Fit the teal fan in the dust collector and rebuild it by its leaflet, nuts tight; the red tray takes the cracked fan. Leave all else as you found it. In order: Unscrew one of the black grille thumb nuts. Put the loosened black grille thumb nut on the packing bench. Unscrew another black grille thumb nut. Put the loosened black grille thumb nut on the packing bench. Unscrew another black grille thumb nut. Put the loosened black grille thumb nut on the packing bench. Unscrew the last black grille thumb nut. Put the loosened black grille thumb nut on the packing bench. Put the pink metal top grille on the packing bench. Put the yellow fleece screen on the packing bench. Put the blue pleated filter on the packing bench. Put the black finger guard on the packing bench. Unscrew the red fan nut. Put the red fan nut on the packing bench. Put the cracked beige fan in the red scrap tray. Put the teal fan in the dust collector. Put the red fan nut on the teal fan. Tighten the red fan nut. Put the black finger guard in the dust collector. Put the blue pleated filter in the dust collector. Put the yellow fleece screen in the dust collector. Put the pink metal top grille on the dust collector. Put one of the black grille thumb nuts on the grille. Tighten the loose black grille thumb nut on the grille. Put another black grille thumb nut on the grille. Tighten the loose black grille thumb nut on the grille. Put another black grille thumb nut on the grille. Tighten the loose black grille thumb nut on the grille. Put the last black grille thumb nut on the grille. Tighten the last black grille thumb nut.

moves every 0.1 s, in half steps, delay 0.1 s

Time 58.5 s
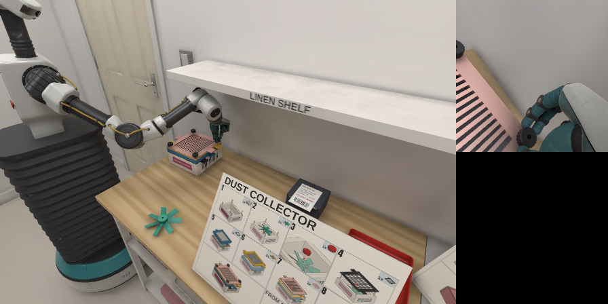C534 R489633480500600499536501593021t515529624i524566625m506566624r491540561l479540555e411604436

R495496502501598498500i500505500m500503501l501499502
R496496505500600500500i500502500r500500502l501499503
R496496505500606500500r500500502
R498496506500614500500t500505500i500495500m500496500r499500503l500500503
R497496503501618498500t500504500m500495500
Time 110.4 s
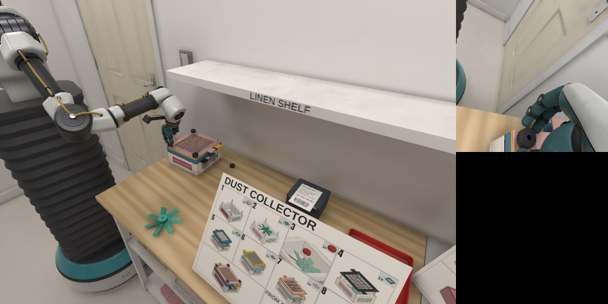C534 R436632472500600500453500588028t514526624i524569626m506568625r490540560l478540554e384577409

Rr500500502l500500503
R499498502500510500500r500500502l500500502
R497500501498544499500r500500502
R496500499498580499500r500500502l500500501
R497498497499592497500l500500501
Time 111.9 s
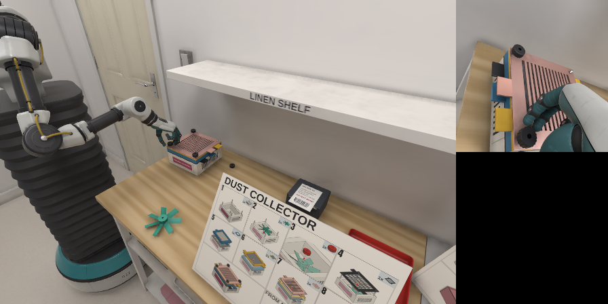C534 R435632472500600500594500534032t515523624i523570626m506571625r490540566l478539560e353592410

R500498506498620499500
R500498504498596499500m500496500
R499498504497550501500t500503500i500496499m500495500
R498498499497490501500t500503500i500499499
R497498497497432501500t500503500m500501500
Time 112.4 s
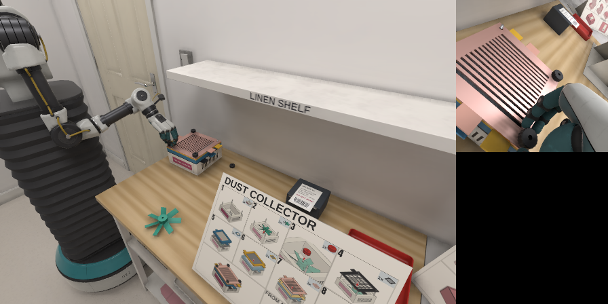C534 R436632472500600501587500452023t515527624i523565626m506566625r490540566l478539560e348602441

R497498497498394499500t500499500m500499500
R496496499500382500500t501509498i499495499m500496498r500500499l500500499
R497496501502380501500t501518494i499490497m499490496r500500497l501500497
R499496504502388501500t502524491i498487496m499488495
R499496504502394501500t502521492i498486496r500500497l501501497
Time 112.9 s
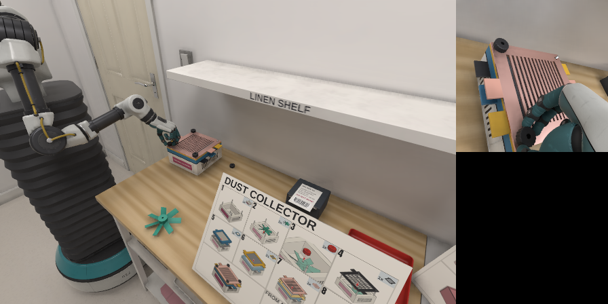C534 R436633471500600499595500531018t516531624i523565625m506563624r490540565l478539559e353593411

R499494504502404501500i498485496r500500497l501501497
R499494504502410501500
R499496504501414503500r500500497l500500498
R499496502501418503500r500500497l500500498
R497496501499420502500
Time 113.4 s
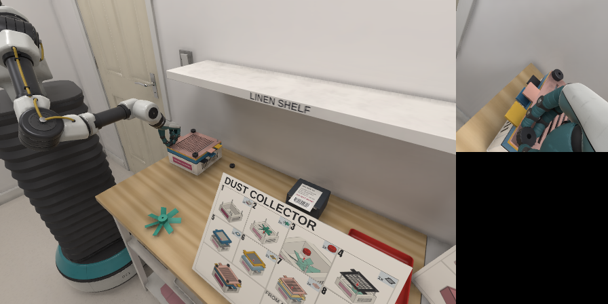C534 R436633471500600499546500589016t515532623i524564625m505562624r490540561l479540555e372572393

R497496501500416500500t503521492r500501498l500501498
R499496502500408500500
R497494501501406503500t502516495i498489497m500493498
R497494501501436503500t501505499i499496499m500498499r500499500l500499500
R497496501500478500500t500499500i500501500m500501500r500499501l500499501
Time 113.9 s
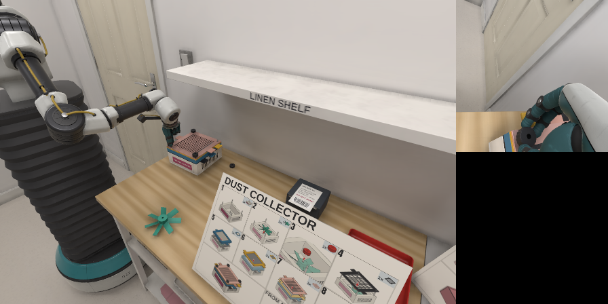C534 R436633472500600500465500594016t514532623i524564626m505562624r491541557l479541552e383575406

R496496499498534499500t500497500i500503500m500504500
R496496499498576499500t500496500i500505500m500505500
R496496499498592499500
R496496500501588498500
R497496503503584497500t500498500m500502500r500500502l500500502
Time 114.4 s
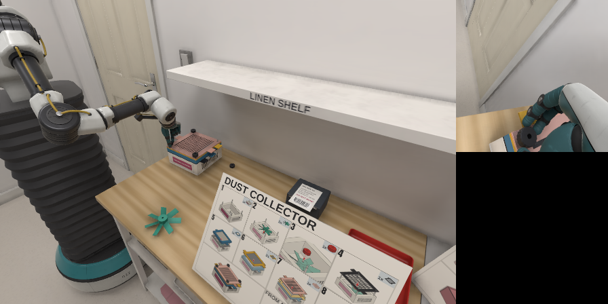C534 R436633471499600499494501600026t515527624i523569626m505567625r491540558l478540553e380571398

R498496506501582496500
R497498508501582498500r500500503
R498498506501584498500t500499501m501501501r499500503l500500502
R499498504501590498500t500499501r499501503
R499496504501598498500r499501503
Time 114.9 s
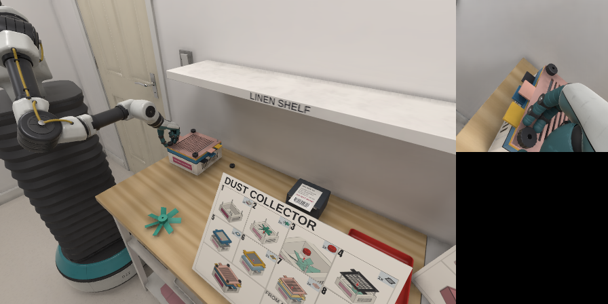C534 R435633471499600500563501578029t515525624i523570626m505569625r491540561l478540555e366577395

R500496506499608497500t500499500m500501500r500500502l500500502
R500496506499616497500r500500502
R500496506498620499500t500506500i500494500m500495500r500500502l501499503
R500498506498620499500
R500498506498600499500i500494500r500500501
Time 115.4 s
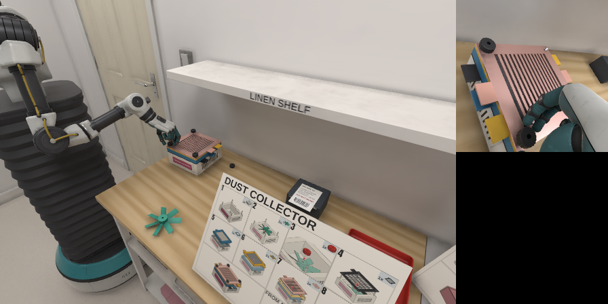C534 R435632472499600501600501495029t515525625i523569626m506569625r490540565l478539558e348599425

R499496504496558499500t501502499i500498499m500499499
R498496499498498499500t501508497i499495498m500496498r500500499l500501499
R499498497498438499500t502517494i499491497m500491496r500500497l500500498
R499496497500398500500t502521493i499489497m500489496l501500497
R499494497500382500500t501523491i499489496r500500497l501501497
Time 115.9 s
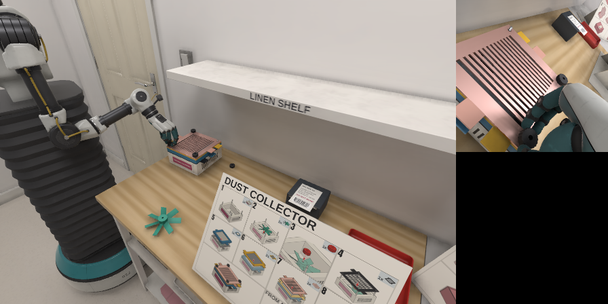C534 R436633472500600500595500469018t516531624i523563625m506564625r490541565l479539558e347602435

R498494499500380500500r500500497l501501497
R500494500500386500500t500523491i497488496m499490496
R500494500502392501500t500522492r500500497l500500498
R502494501502402501500l500500498
R502496501502412501500
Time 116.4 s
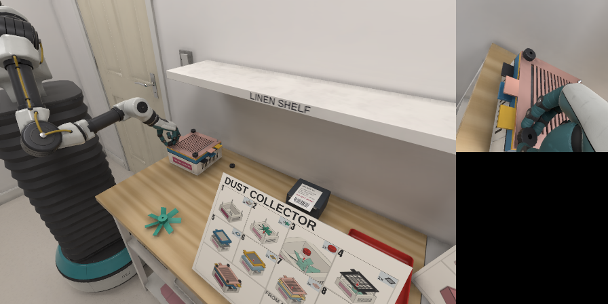C534 R435633472500600499577501563016t517533623i524564625m506564625r490540561l479540554e360584400

R502494501502416501500t499521492i498486496r500501497l500501498
R502496501502418501500
R504496501500420500500
R504496501500416500500
R504496501499408502500t499520493i499487496r500501499l500501499
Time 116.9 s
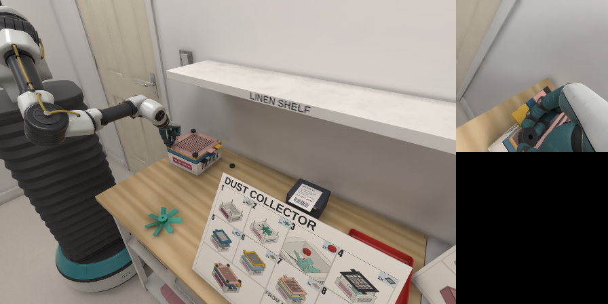C534 R436633471500600499514501599016t516533623i523563625m506564625r490541557l478541552e377570394

R503494503501404503500t499516495i499490497m500492497
R503494503502432501500t500506498i499496499m500497499
R501494503502468501500t500499500i499501500m500501500r500499501l500499501
Rt500498500i499504500m500503500
Rt499496500i500505500m500505500
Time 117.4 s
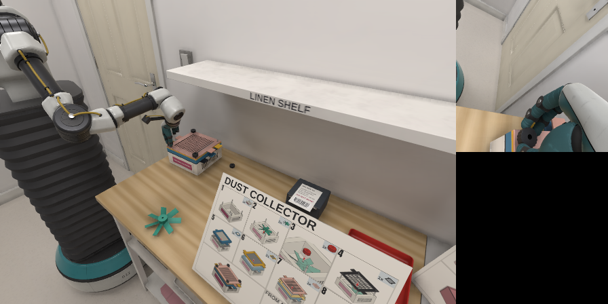C534 R436632471500600500454500589018t517531624i524564626m506564625r490542557l478542551e384577408

R499496502498500499500t499494500i500506500m500506500r500500503l501499503
Rt499494500m500503500r500499504
Ri500501499
R497498501500518500500r500498503l500500502
R497498501500554500500i500499500r500500502
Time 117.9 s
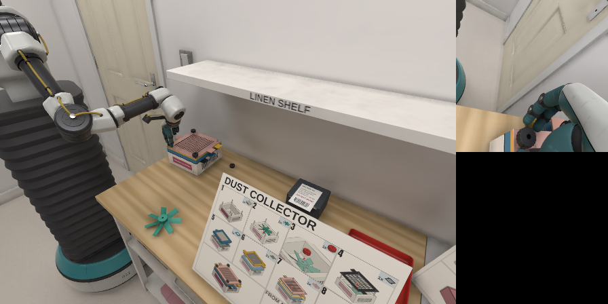C534 R436632472500600500454500589031t516524624i524571626m506570625r490540561l479540554e384577409

R496498500500584500500m501500500r500500502l500500502
R496498500500590500500r500500502
R495496502501586498500r500500502l500500502
R497496503501582498500
R496496505501580498500r500501501l500500502
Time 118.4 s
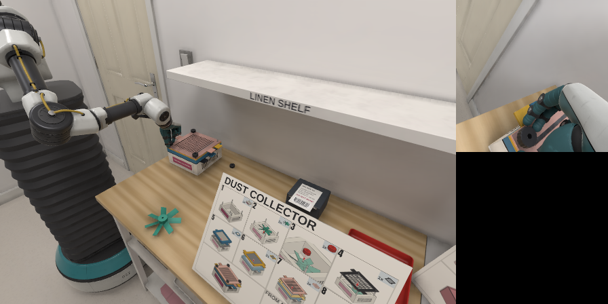C534 R436632471499600499508501600031t516524624i524570626m507570625r490539564l478540557e377570394

R498498506501582498500r500501501
R498498506501584498500
R499498504499594497500l500499501
R499498504498602499500
R499498504498612499500
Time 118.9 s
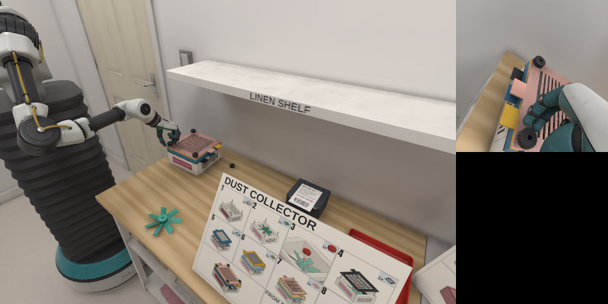C534 R435632472499600500578500562031t516524624i524570626m507570625r490540566l478540559e360583399

R500498504498618499500t499502501i500496500m500497501l501500500
R498498506498620499500t499504501i500494500m500496501
R498498506496616500500m500495500
R498498506496582500500t500506500i500495500m500494500
R499500504t500503499i500498499m500498499
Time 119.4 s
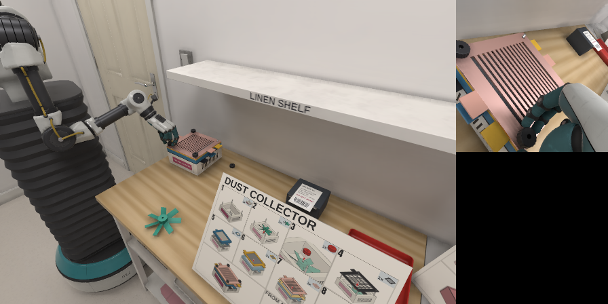C534 R435632472500600501594501467024t515527625i524566626m507567626r490540566l479539559e347602435

R498500499497472501500t501509497i499495498m499494497r500500499l500500499
R497500497499418502500t502516494i499492497m499491496r500500497l500500497
R495498496500388500500t502522492i498489497m499489496
R496496499500380500500t500522492m500490496r500500497
R498496499500382500500i498489496m500489496r500500497l501501498
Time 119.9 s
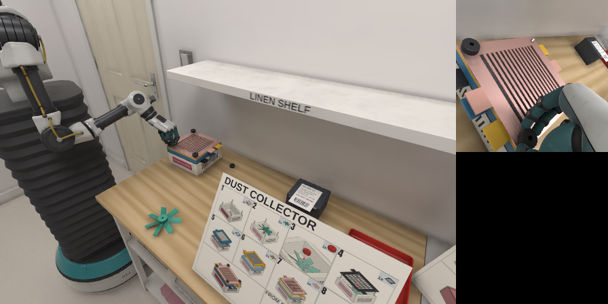C534 R436632472500600500600500497016t518532623i524563625m506564625r491540563l479539557e348600425

R500496500502388501500i498488496l501501498
R500496500502396501500t498521492r499500497l501501498
R500496500499408502500r499500497l500500498
R500496500499414502500
R503496499502416501500t498521492r500501497l500500498
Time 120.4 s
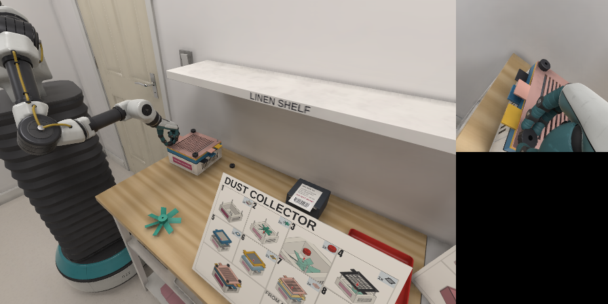C534 R435632472500600499561501579016t517532623i523562625m506564625r490540560l479540554e366577395

R503496499502418501500
R504496500500420500500
R504496500499414502500t498521492i499489496r500501499l500501499
R504496501499404502500
R503496503502412501500t498513496i499494498m500493498
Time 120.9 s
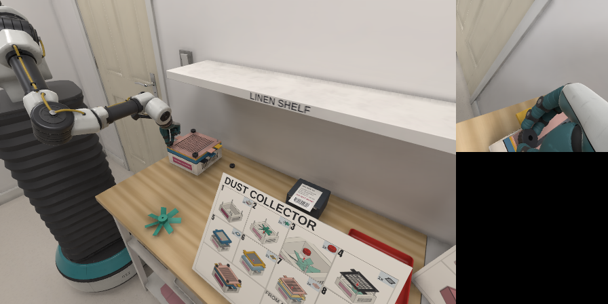C534 R435632472500600499493501600016t516532623i524562625m506564625r490541557l479541552e380571398

R503496503502446501500t500502500i499499500m500499500l500499500
R501496503500492500500t500498500i499502500m500502500r500499500
R501496503498546499500t500497500i499504500m500504500l500499501
R500496500498582499500t499495500i499506500m500505500r500499502l501500502
R498498499500590500500t498494500i500506500m500504500l501499503
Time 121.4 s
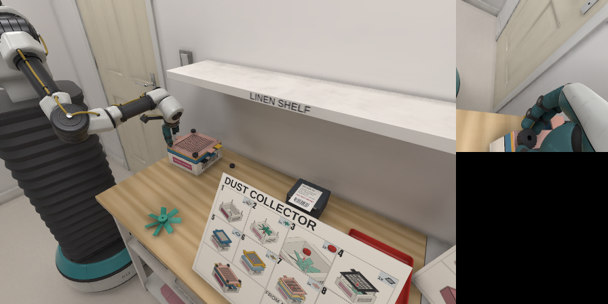C534 R436632472500600499467501594021t517529624i524565625m506566625r490541557l478540552e382575405

R496498500501586498500t499496500i500505500r500500505
R496496505501582498500t499498500i501502500l500499505
R496496505501582498500r500500503
R498498506501584498500i500499500r500500502
R499498504501584498500r500500502l500500502
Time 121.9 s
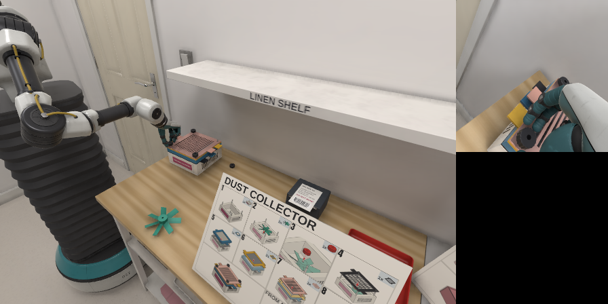C534 R436632472500600500534501594031t516524624i524571625m506570625r490541562l479539556e372571393

R499498504498592499500r500500502
R499500504498600499500r500500502
R499500504498610499500r500500502
R499500504498616499500t500501500i500499500m500498500
R498498506497620501500t500504500i500496500m500495500
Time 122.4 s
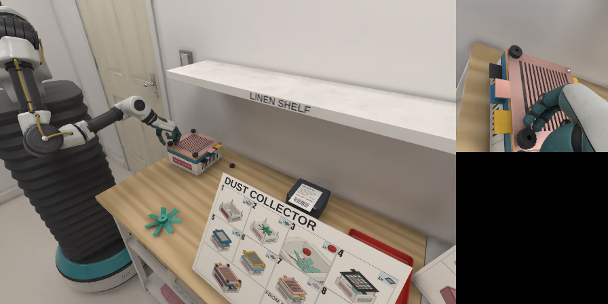C534 R435632472500600501595500530031t515524624i523570625m506570625r490540565l478539559e353593411

R500500506496620500500
R500500506496588500500i500496500m500495500
R499500504497540501500t500503500i500496500m500496500
R498498499497478501500t500503500i500496500m500499499
R496498499499422502500m500500499
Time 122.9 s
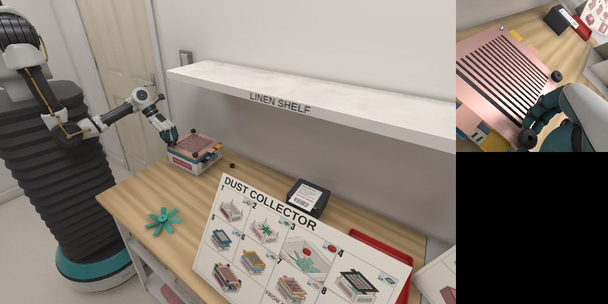C534 R436632473500600501588500452022t515528624i523565625m506566626r490540565l478539559e348602441

R494496498499388502500t500504499m500496499
R496494499500380500500t501513496i499494498m500491497r500500498l501501498
R497496501500382500500t501522492i498489496m499487495r500500497
R499496502502388501500t501522492i498487495l501501497
R499494502502396501500t500522492i498487495m499488495r500500497
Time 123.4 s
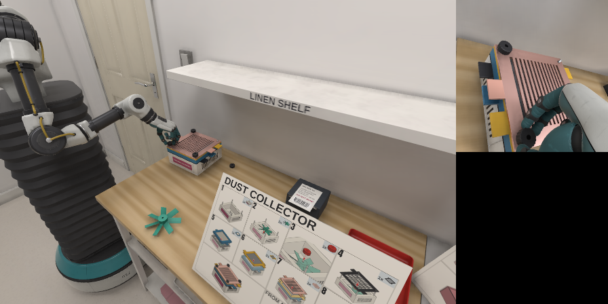C534 R436632472500600499593500536017t517531624i523564625m506563625r490541564l479540558e354592410

R499494502502406501500r500500497l500500498
R499494502502414501500l500500498
R500492500502418501500i499488496r500500497l500500498
R502492501499418502500
R502496501499418502500m500488496r500501497l500501498
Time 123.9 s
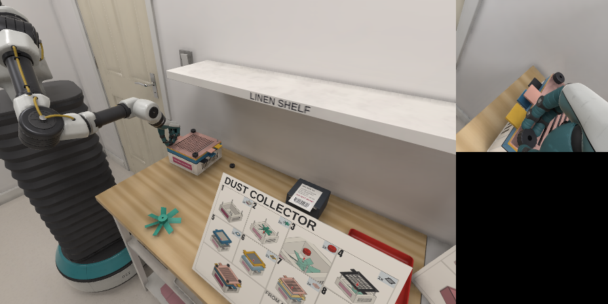C534 R435632472500600500537500593016t515531624i523562625m506563625r491540560l479540554e373570392

R502496501501414503500
R501496503501406503500
R501494503502410501500t503522492r499501498l500501498
R500492504502442501500
R499494502499476502500
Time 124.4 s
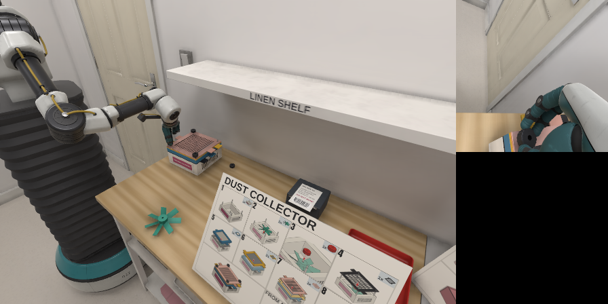C534 R436632472500600500463500593016t514532623i524562625m506563626r490541557l478541552e383575405

Rt503521493r500501499
Rt503515496i498492498m500491497
Rr500501500
Rt503515495
R499496502m500492496
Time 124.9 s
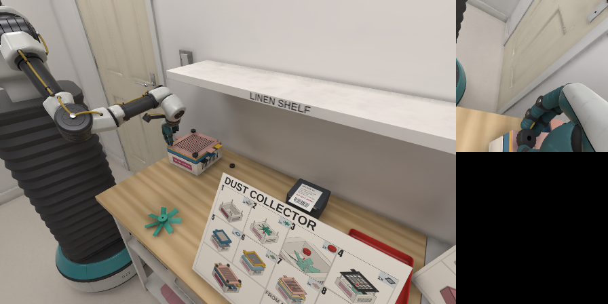C534 R436631472500600500453500588017t515531624i524562625m506563626r490543555l478542551e384577409

R495482502
R492464504500504500500
R481462506501512498500
R466474506501520498500
R452486508500528500500t501516495
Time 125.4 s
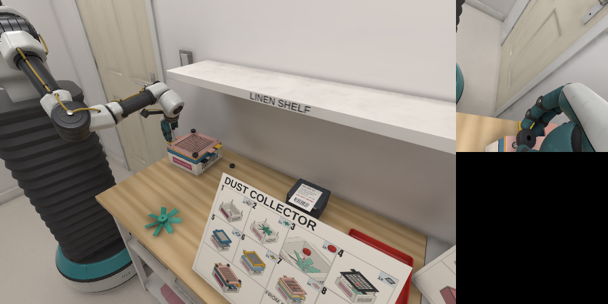C534 R435626472500600500456500590017t516531624i524562625m506563625r490543556l478542551e385573405

R446492508500536500500
R444504503500546500500
R444514496500558500500t502518494i498491497m500491497
R452528486502564501500t502520493i498489496m499490496
R463540478503568499500t502523492i498488496m499489496
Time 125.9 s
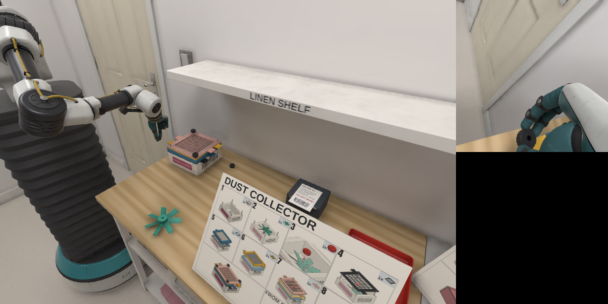C534 R422626472500600499491501600017t516531624i524562625m506563625r490543556l478542551e380557387

R479554465503572499500m499488495
R497568450502578501500
R513574437500578500500
R523572432498572499500
R523564443498558499500
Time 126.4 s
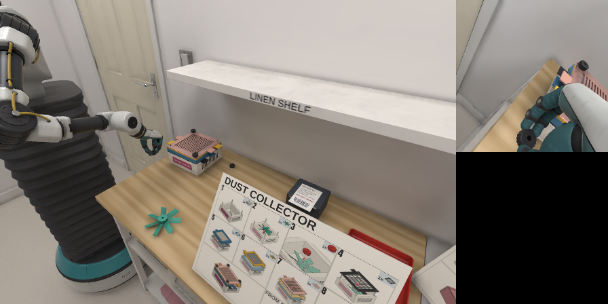C534 R417639463499600501547500588016t515531624i524562625m506562625r490543556l478542551e360565382

R518560462498538499500
R511550483499520497500
R506538496
R502526501t502513496i498493498m500494498
Rt500501500i500499500m500499500
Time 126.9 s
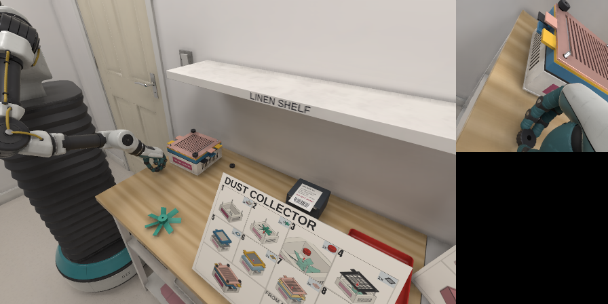C534 R422655453500600501576499565016t515531624i524562625m506562625r490543556l478542551e347577388

Rt500498500i500502500m500502500
hold
hold
hold
Rt500498500i500503500m500503500
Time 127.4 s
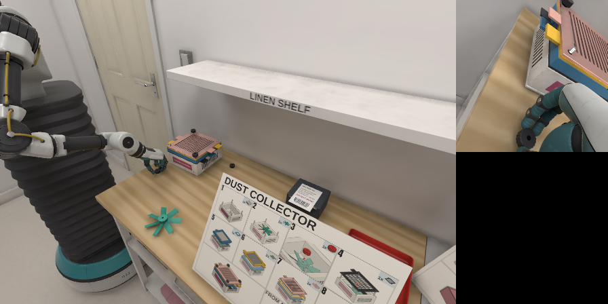C534 R422657453501600500576499565021t515529624i524564625m506564625r490543556l478542551e346578389

Rt500497500
Rt500498500i500502500m500502500
Rm500501500r500498504l500498504
Rt500497500i500503500m500503500r500499504l500499503
Rr500498507l501498506
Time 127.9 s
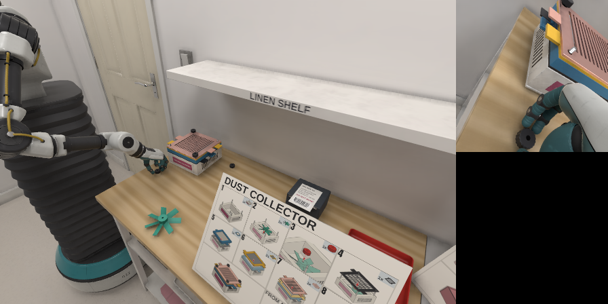C534 R422657453501600500576499565025t515526624i524567625m506567625r490542556l478541551e346578389

Rl500500503
Rr500500504l500500503
Rt500497500i500503500m501503500r500500502l500500502
Rr500500502
Rr500500502
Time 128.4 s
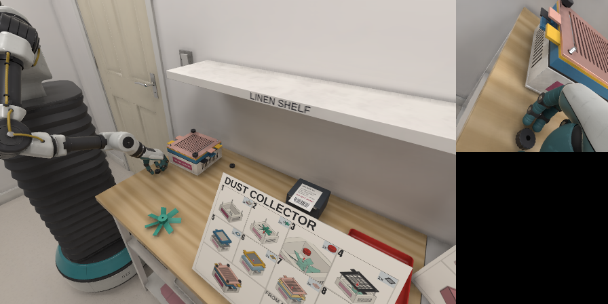C534 R422657453501600500576499565031t515524624i524570625m506570625r490541564l478540557e346578389

Rm500501500r500500502l501500501
hold
Rl500499501
Rl500499501
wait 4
R501498503
hold
hold
hold
R501474503t500499500i499501500m500501499
R501450503500504500500t500498500m500501499
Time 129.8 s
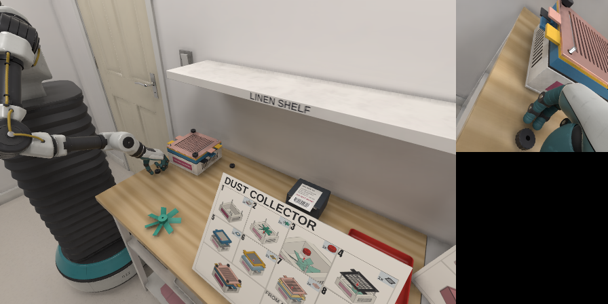C534 R422657453501600500576499565036t515521624i524572625m506573625r490541566l479539560e346578389

R506442502500520500500m500501500
R515444501500538500500i500501500
R530434500500550500500
R542422501500554500500
R556410510500556500500
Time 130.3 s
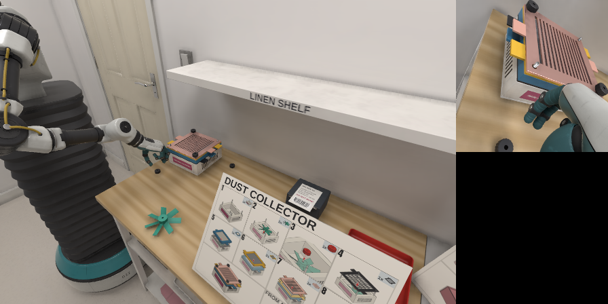C534 R425643452500600501589499546039t515519624i523574625m507574625r490541566l479539560e352571384

R563406519500556500500
R565416533498550499500
R559432543497544501500
R550450555499536502500
R542466558500530500500
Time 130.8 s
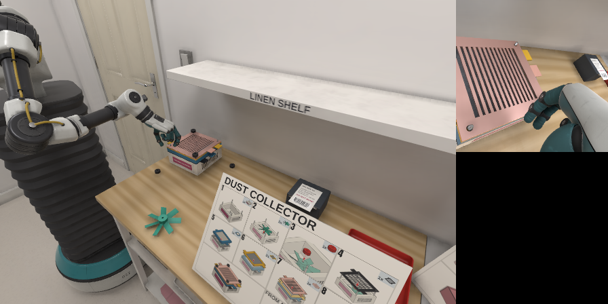C534 R440622457501600500600499502040t515519624i523574625m507574625r490541566l479539560e363578394

R535480560500526500500
R530488558500522500500
R526494561500520500500
R524500562498520499500
R523506570498520499500
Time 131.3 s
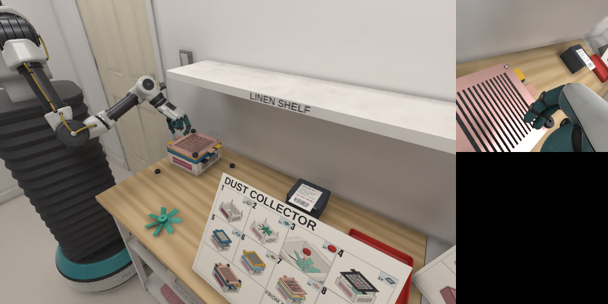C534 R450617471500600501598500479040t515519624i523574625m507574625r490541566l479539560e365596430

R524512579500520500500
R523516583500518500500
R520520580500516500500
R515522574500514500500
R513522569501514498500
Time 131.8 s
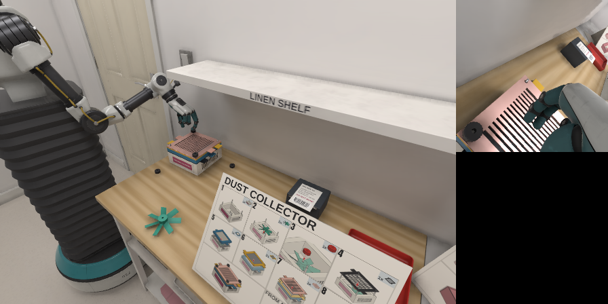C534 R456621491499600500593501463040t515519624i523574625m507574625r490541566l479539560e367597460

R509520557499510497500
R506514543499508497500
R502506524
hold
hold
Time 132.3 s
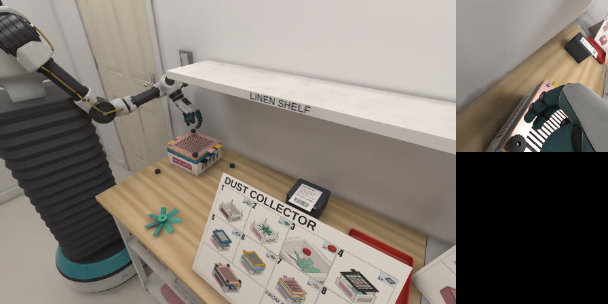C534 R459626504500600500589499455040t515519624i523574625m507574625r490541566l479539560e369593474

hold
hold
hold
R494496498
hold
hold
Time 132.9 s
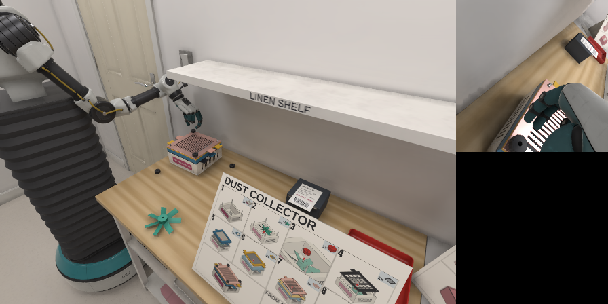C534 R459626504501600500589499455040t515519624i523574625m507574625r490541566l479539560e368593473

hold
R496510500502500501500t500501500
R494524500501500503500t501507499i500497499m500497499r500500499l500500499
R494530500t500502500i500498500m500498500r500499500l501500500
R496526500t501513498i500494499m500494498r500500498l500500499
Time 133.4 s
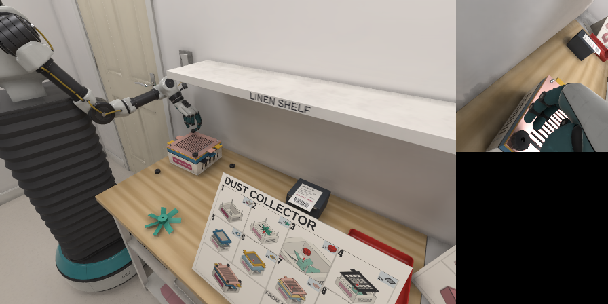C534 R458630503499600500589501455035t515522624i523573625m506573625r490540566l478539559e368594473

Rt500498501i500501501m500500501r500500501l501500500
R497502501t501511498i500495499m500495498r500500499l500500499
Rt499494501i500502501m500503501r500500501l500500501
R497496501t499500500i500500501m500499500
Rt499494502i500501501m500501502
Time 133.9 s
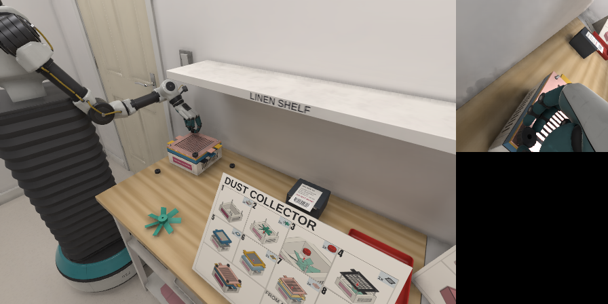C534 R458633504499600500589501455027t516528623i524570625m507570624r490540566l479539559e367594472

Rt500502500i500499500m500499500
Rt501516496i499491498m499493498r500500498l500501498
Rt501507499i500495499m500496499r500500499l500500499
Rt501516496i499491498m500492498r500500497l501500498
Rt503523491i499488496m500489496r500500497l501500497
Rt504534484i498482494m499484493
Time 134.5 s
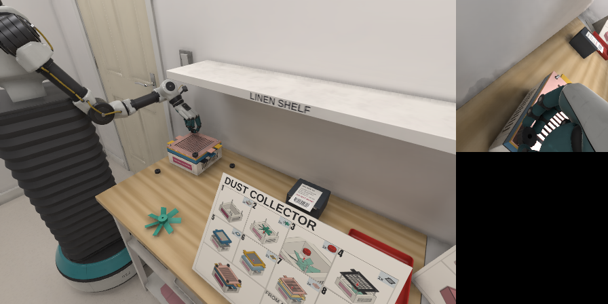C534 R458633504499600500589501455019t515532623i523566625m506566624r490540565l478539559e367594473

Rm499484493r500500497
Rt505534483i497481494m499482493r500500497l500501498
Rm499482492l500501498
Rr500500497l500501498
Rt505535482l500501498
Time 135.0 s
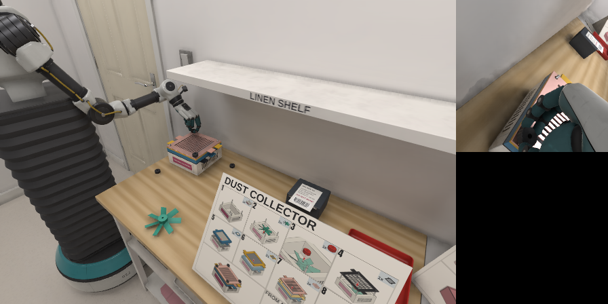C534 R458633504499600500589501455015t515534623i524564625m505564624r490540560l479540554e367594472

hold
Ri498481493r500501498l500501498
hold
hold
R498498499500456500500r499501499
R499498497500408500500
